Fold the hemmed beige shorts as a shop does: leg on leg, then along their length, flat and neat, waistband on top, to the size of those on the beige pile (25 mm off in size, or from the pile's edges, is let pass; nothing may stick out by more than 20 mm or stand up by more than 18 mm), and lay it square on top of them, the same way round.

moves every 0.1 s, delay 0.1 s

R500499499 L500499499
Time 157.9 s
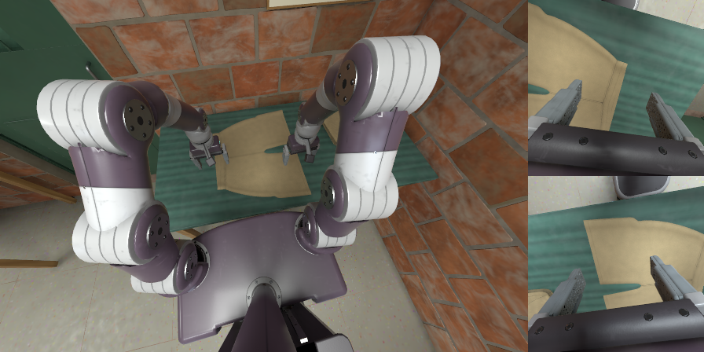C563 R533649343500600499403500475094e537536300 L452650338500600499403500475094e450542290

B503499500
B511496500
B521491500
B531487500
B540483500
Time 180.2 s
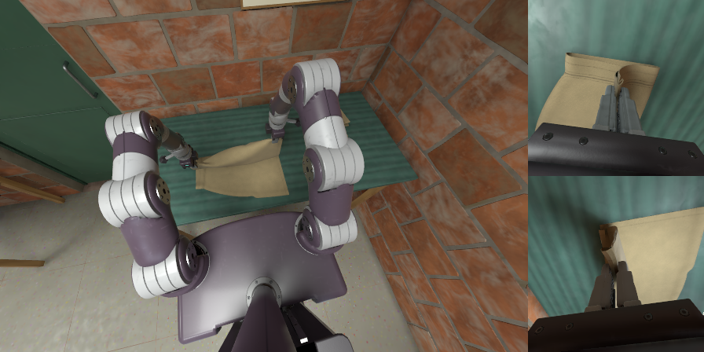C563 R513669382497599514520514403010e526559329 L413694362498599514480486597008e427579316

R502501489503500501500 L501501497503500502500
R503502488504500501500 L500501496504500502500
R503503487504500501500 L500502495504500502500
R503504486504500501500 L500502496504500502500
R503505485504500502500 L500502496505500502500
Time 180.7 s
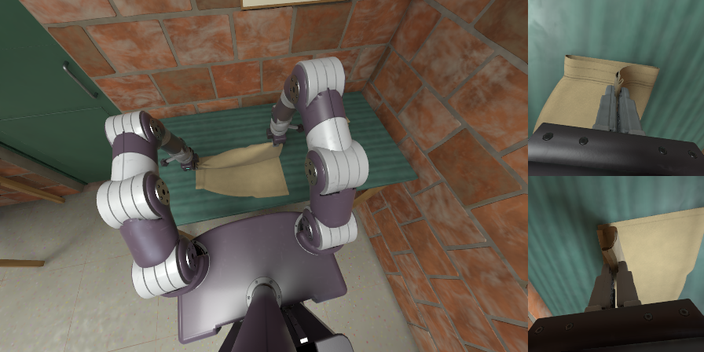C563 R514671377496598520520520404010e526556327 L413695360494598519481480596008e427579315

R503506484505500502500 L500503495505500502500
R504507484506500501500 L500504495505500501500
R503508483506499501500 L500504495506500501500
R503509483506500501500 L500504495506500502500
R504510483506500501500 L500504495506500502500
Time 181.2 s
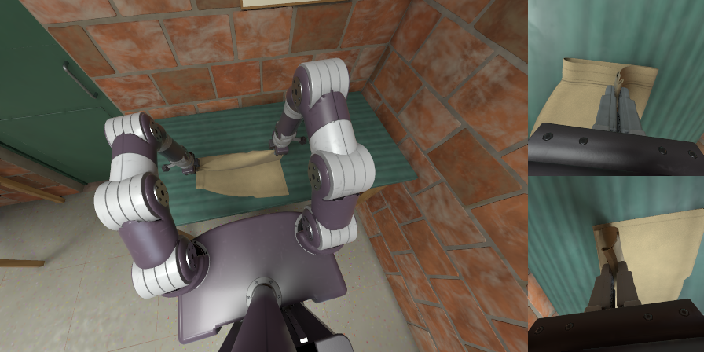C563 R515674369493595529519530407010e527555324 L413698359491596528481471594008e427579314

R504512483506500501500 L500505495507500502500
R504513483506500502500 L501505494507500502500
R504515483507500502500 L501505495507500502500
R504515483507500502500 L501506495506500502500
R503516484507500502500 L501506496506499502500
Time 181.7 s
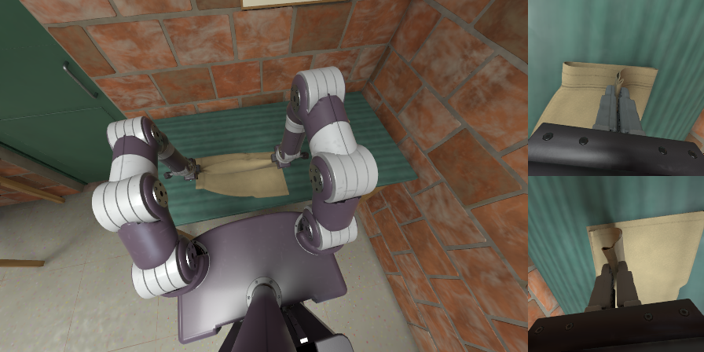C563 R517682361490591540518541411010e527560324 L413701356487591540483459589008e427582314

R503517485507500502500 L501505496507499503500
R503517486507500501500 L501506496507500502500
R503517487506500501500 L500506496507501502500
R503518488506500501500 L500506496507500501500
R502518489507500501500 L501505497507500501500
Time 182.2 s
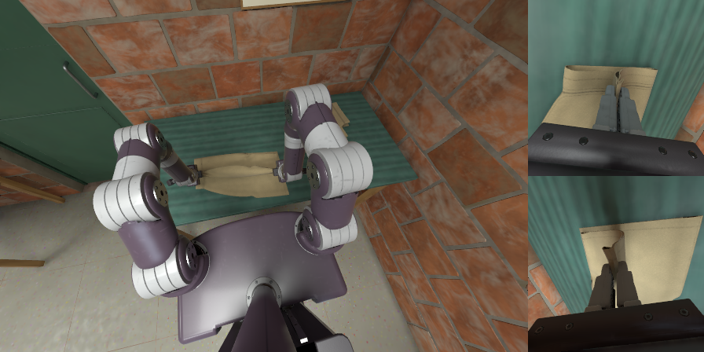C563 R519691353487585551517553417010e525572329 L414705355484585550484448584008e427587314

R502518490507500501500 L501505497507500501500
R502518491506500501500 L500505497506500501500
R502518492506500501500 L500505497506500501500
R502516493506500501500 L501505497506501501500
R501515494505500501500 L501505497505501501500
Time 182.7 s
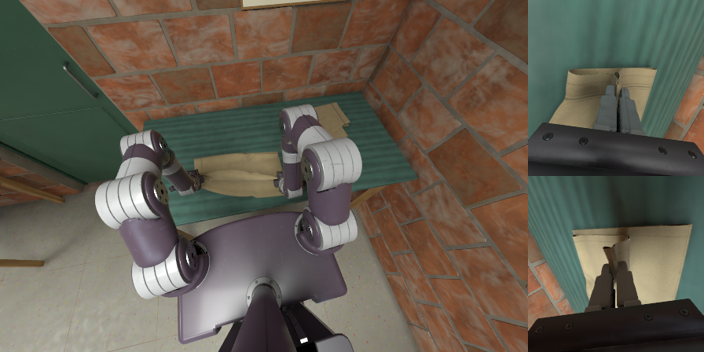C563 R520701349485578561516562423010e523589332 L414708354483578560485438577008e426593314

R501515495505500501500 L500503498505500500500
R501513496504501501500 L500503498505500500500
R501512497504501501500 L501503498505500500500
R500510498504500500500 L500503499504500501500
R501508497503500500500 L500503498503500501500
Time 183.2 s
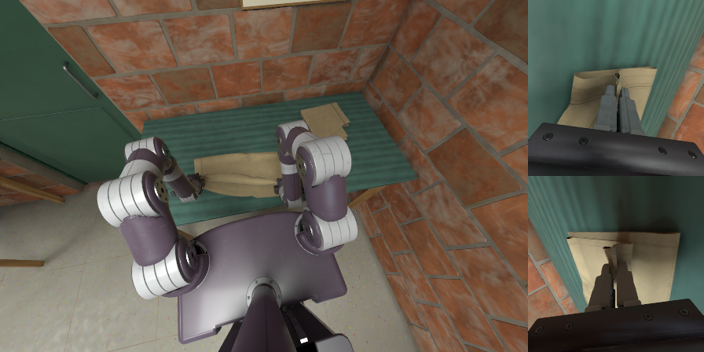C563 R520709347484572567514569429010e522603332 L414710353483573567487431571008e425599313

R501504498
hold
hold
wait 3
R500501500 L500500500
R500503500 L500501500
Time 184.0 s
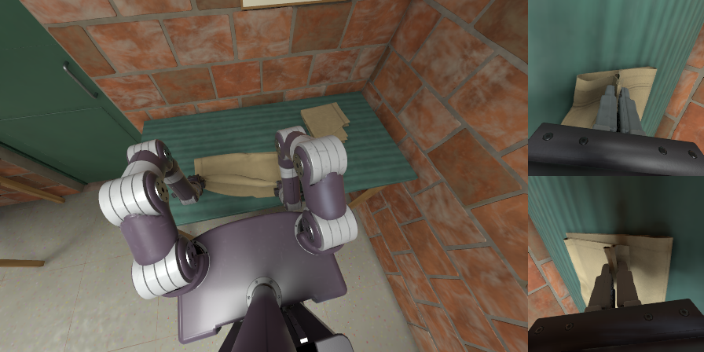C563 R520711346484571569514571431010e521607331 L414711352482571568487429570008e424601313

R500504500 L500502500
R500503500500500500510 L500501500500500500509
R500501501500500500506 L500499501
R500498501500500500506 L500497502500500500509
R500496502 L500497502
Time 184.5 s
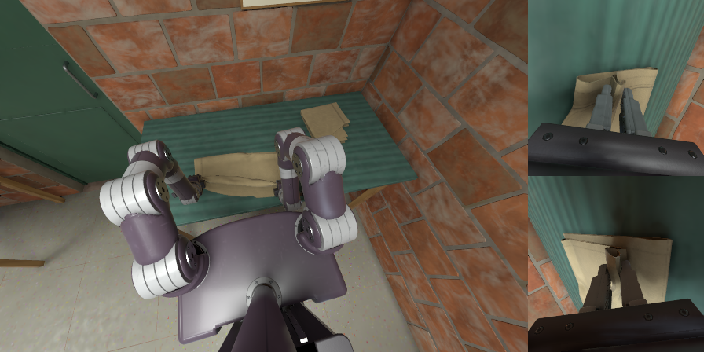C563 R520713347484571569514571431016e521608332 L414712353482571568487429570017e424602313

R500496502500500500509 L500497501500500500508
R500497502 L500496502
R500497501500500500508 L500496502500500500508
R500497501 L500496502
R500497502 L500496502
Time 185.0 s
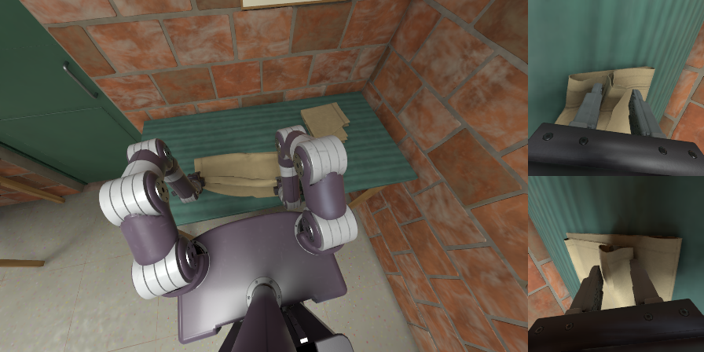C563 R520712348484571569514571430040e521606332 L414711354482571568487430570040e425600313

hold
hold
R500499499
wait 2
R501493497 L501493498
R501487495 L501487496
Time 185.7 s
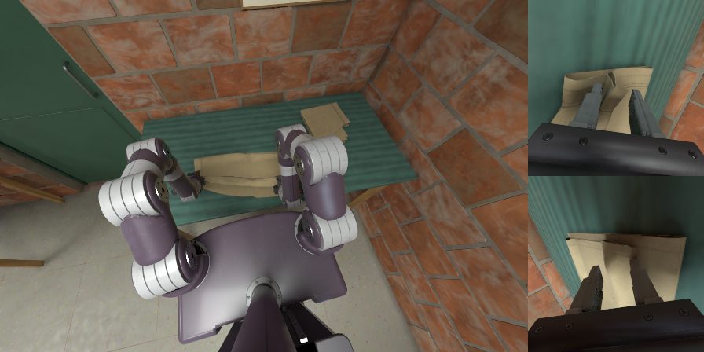C563 R520711349485571569514571430040e522605332 L414710355482571568487430570040e425600313

R501486494500500501500 L501485495500499501500
R501487496499501502500 L501486496499498500500
R501488498496505505500 L501488497498495497500
R501489499493508508500 L501490498496493493500
R501491499491510508500 L500492498495491492500
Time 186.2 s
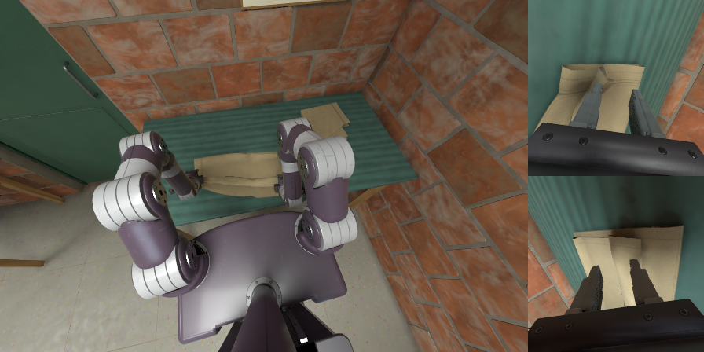C563 R520704347484573566506568427040e522598332 L414703353481573566481432571040e426592312

R500494500491511508500 L500493500495491492500
R498496500491511508500 L502495500495491491500
R496495502491511508507 L504496502495491491507
R494496504490511508500 L506496503495491491500
R492496506491512508505 L508496505496490491506
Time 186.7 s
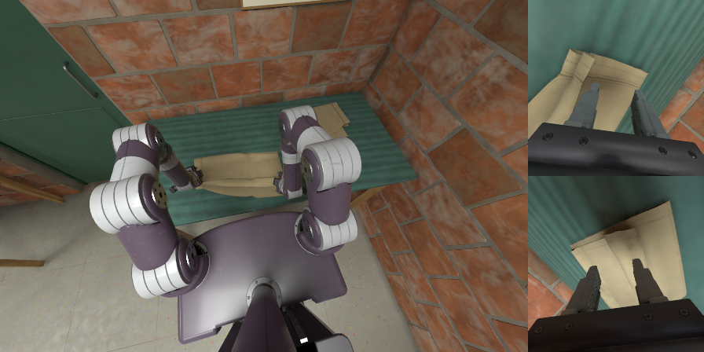C563 R519701348485581556481554418047e523588332 L415700354483582555459443571047e428585312

R491497507491512508500 L509497505496490491500
R490497509491512508506 L510497506495491491505
R488497509491512507500 L512497507495491491500
R488497508491512506506 L512497507495491492506
R488498509491512506500 L511498506495490492500
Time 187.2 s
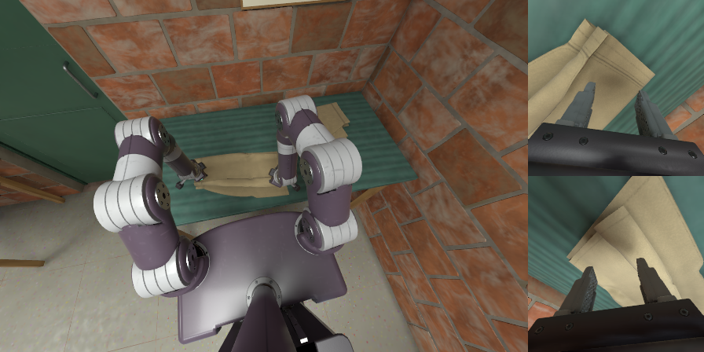C563 R513700352486588545455535418064e520580331 L421699358488588546438457566064e431581314

R489498508491512505505 L511498505495490492506
R490499506491513504500 L511499505495490492500
R491499506491513504506 L510500504495490493505
R491499506491513504500 L509500504495490494500
R491500506492514503506 L510500503494490494506
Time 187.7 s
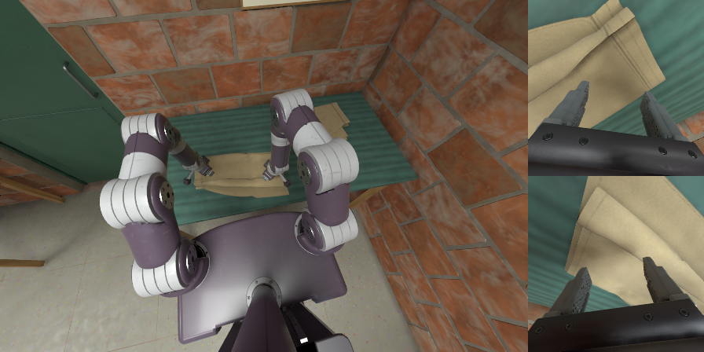C563 R508700357488593533434517427075e517576331 L426699361493593535421473555075e435580316

R490501506492514503500 L511501504494489494500
R490501506492514503506 L511502504494489494506
R491502505492513502500 L510502504494489495500
R492503505492513501505 L511502503494489496505
R492503505492514501500 L510503503494489496500
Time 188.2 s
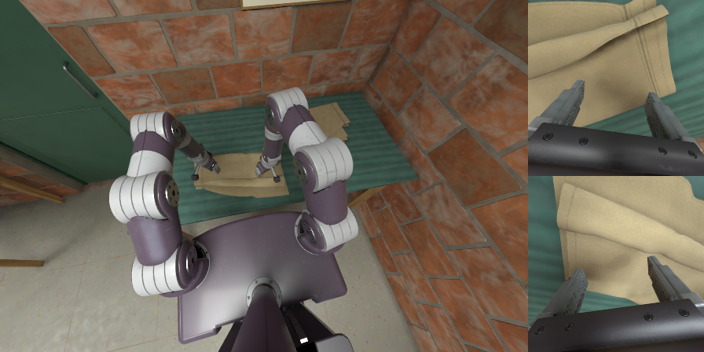C563 R503701360491597521416505445092e514577332 L431700363497597523409487540092e438581318

R492503505493514501500 L508504502494489497500
R494503503494513500500 L506504502494490497500
R495503502494511500500 L505503501495491498500
R496504500494511499500 L504503501495491498500
R498505500494513498500 L503505500494490498500
